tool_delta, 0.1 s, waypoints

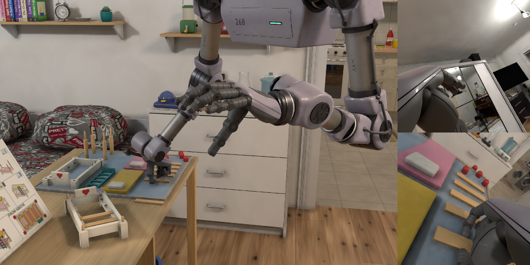R -167 675 1597, 0 100 1, 42 -2 91, 8, tips 16 29 107, 22 60 109, 5 43 71, -11 40 63, -27 37 57. L 1 202 716, -78 54 -30, 42 83 37, 96, tips 15 12 123, 26 -105 124, 5 -106 125, -16 -106 122, -40 -102 103. Base. Camera 679, 0 28 96, 100 0 0

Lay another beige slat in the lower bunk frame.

R501500500500500500492t501504500i500496499m500500496r500500496l500500498 L500500499 B500500500
